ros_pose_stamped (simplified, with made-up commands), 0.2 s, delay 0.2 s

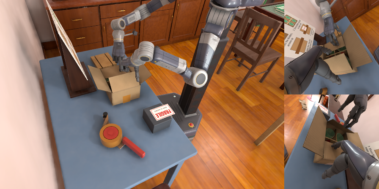R 508 -15 117, 0 1 -100, 20 98 1, 96, tips 15 -12 123, 24 106 124, 6 106 125, -10 40 66, -21 39 60. L 500 182 192, 0 0 -100, -40 91 0, 96, tips 15 12 123, 24 -106 124, 7 -106 125, -10 -40 66, -21 -39 59. Base. Camera 704 914 825, -25 -65 -72, -95 29 7
right_pose: {position: {x: 0.5083, y: -0.0147, z: 0.1174}, orientation: {x: 0.100, y: 0.995, z: 0.004, w: 0.001}}
right_gripper: {position: 0.0960}
right_thumb: {thumb_x: 0.0153, thumb_y: -0.0119, thumb_z: 0.1231}
right_index: {index_x: 0.0239, index_y: 0.1056, index_z: 0.1243}
right_middle: {middle_x: 0.0060, middle_y: 0.1060, middle_z: 0.1251}
right_ring: {ring_x: -0.0100, ring_y: 0.0399, ring_z: 0.0661}
right_little: {little_x: -0.0215, little_y: 0.0391, little_z: 0.0595}
left_pose: {position: {x: 0.4996, y: 0.1822, z: 0.1921}, orientation: {x: -0.207, y: 0.978, z: 0.000, w: 0.001}}
left_gripper: {position: 0.0960}
left_thumb: {thumb_x: 0.0149, thumb_y: 0.0123, thumb_z: 0.1230}
left_index: {index_x: 0.0235, index_y: -0.1062, index_z: 0.1241}
left_middle: {middle_x: 0.0068, middle_y: -0.1064, middle_z: 0.1253}
left_ring: {ring_x: -0.0101, ring_y: -0.0402, ring_z: 0.0659}
left_little: {little_x: -0.0211, little_y: -0.0394, little_z: 0.0593}
base: {forward: 0.0000, left: 0.0000, turn_left: 0.000}

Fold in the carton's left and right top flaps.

right_pose: {position: {x: 0.5092, y: -0.0156, z: 0.1151}, orientation: {x: 0.100, y: 0.995, z: 0.000, w: -0.001}}
right_thumb: {thumb_x: 0.0155, thumb_y: -0.0124, thumb_z: 0.1227}
right_index: {index_x: 0.0242, index_y: 0.1066, index_z: 0.1240}
right_middle: {middle_x: 0.0064, middle_y: 0.1067, middle_z: 0.1255}
right_ring: {ring_x: -0.0101, ring_y: 0.0398, ring_z: 0.0661}
right_little: {little_x: -0.0212, little_y: 0.0391, little_z: 0.0596}
left_pose: {position: {x: 0.5700, y: 0.1368, z: 0.1963}, orientation: {x: -0.092, y: 0.996, z: 0.001, w: -0.001}}
left_thumb: {thumb_x: 0.0151, thumb_y: 0.0118, thumb_z: 0.1229}
left_index: {index_x: 0.0234, index_y: -0.1062, index_z: 0.1243}
left_middle: {middle_x: 0.0063, middle_y: -0.1073, middle_z: 0.1253}
left_ring: {ring_x: -0.0102, ring_y: -0.0401, ring_z: 0.0658}
left_little: {little_x: -0.0214, little_y: -0.0394, little_z: 0.0587}
